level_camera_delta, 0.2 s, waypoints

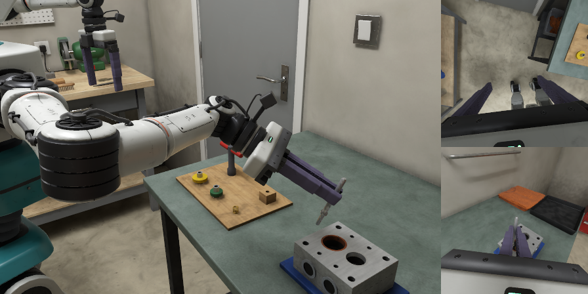R 194 357 566, 82 52 -25, -36 12 -93, 8. L -379 281 1135, 0 100 0, 78 0 -62, 128. Camera 535, -1 41 91, 100 3 0

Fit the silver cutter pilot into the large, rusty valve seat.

R501499496491492487492 L500500500
